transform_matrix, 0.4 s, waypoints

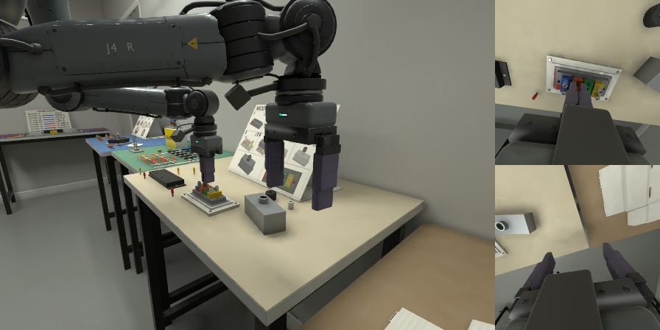R 268 -369 155, 0 0 -100, -14 -99 0, 94. L 326 11 70, 1 0 -100, 1 -100 0, 6. Base. Camera 2 -600 280, 59 77 -25, 79 -61 -2
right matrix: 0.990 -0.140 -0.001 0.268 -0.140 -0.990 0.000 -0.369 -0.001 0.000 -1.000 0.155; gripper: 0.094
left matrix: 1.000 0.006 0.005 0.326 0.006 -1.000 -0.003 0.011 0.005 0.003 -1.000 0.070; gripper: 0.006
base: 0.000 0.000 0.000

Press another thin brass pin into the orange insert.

right matrix: 0.990 -0.140 -0.001 0.268 -0.140 -0.990 0.000 -0.369 -0.001 0.001 -1.000 0.155
left matrix: 1.000 0.005 0.003 0.326 0.005 -1.000 -0.002 0.011 0.003 0.002 -1.000 0.065; gripper: 0.000
